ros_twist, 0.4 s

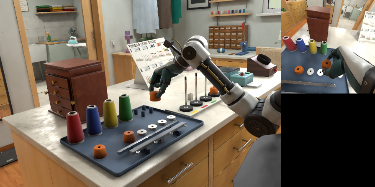R 550 -284 141, 20 43 -88, 91 -41 0, 19, tips 15 22 124, 15 69 125, 7 45 63, -10 42 56, -22 41 51. Base. Camera 65 473 416, 56 -77 -29, -82 -57 -7

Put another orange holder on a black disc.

twist: {linear: {x: -0.038, y: -0.214, z: 0.084}, angular: {x: -0.01, y: 0.01, z: -0.60}}
gripper: {position: 0.005}
thumb: {thumb_x: 0.000, thumb_y: 0.000, thumb_z: 0.000}
index: {index_x: 0.000, index_y: 0.000, index_z: 0.000}
middle: {middle_x: 0.000, middle_y: 0.000, middle_z: 0.000}
ring: {ring_x: -0.002, ring_y: 0.004, ring_z: -0.002}
little: {little_x: 0.000, little_y: 0.000, little_z: 0.000}
cmd_vel: {linear: {x: 0.000, y: 0.000}, angular: {z: 0.000}}
